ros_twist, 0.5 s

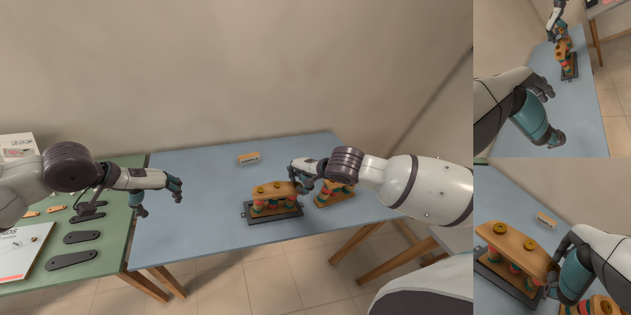R 503 -367 942, -1 1 -100, 100 3 -1, 10, tips 24 37 132, 26 78 135, 9 56 79. L 499 118 1028, -1 0 -100, -34 94 0, 79, tips 22 -8 153, 34 -107 155, 9 -108 155. Camera 138 -23 1528, 69 -19 -70, -27 -96 0

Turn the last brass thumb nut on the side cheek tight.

right_twist: {linear: {x: -0.004, y: -0.001, z: 0.001}, angular: {x: 0.00, y: -0.01, z: -1.10}}
right_gripper: {position: 0.000}
right_thumb: {thumb_x: 0.001, thumb_y: 0.003, thumb_z: -0.001}
right_index: {index_x: 0.001, index_y: -0.004, index_z: -0.002}
right_middle: {middle_x: 0.000, middle_y: 0.000, middle_z: 0.000}
left_twist: {linear: {x: 0.000, y: 0.000, z: 0.000}, angular: {x: 0.00, y: 0.00, z: 0.00}}
left_gripper: {position: 0.079}
left_thumb: {thumb_x: 0.000, thumb_y: 0.000, thumb_z: 0.000}
left_index: {index_x: 0.000, index_y: 0.000, index_z: 0.000}
left_middle: {middle_x: 0.000, middle_y: 0.000, middle_z: 0.000}
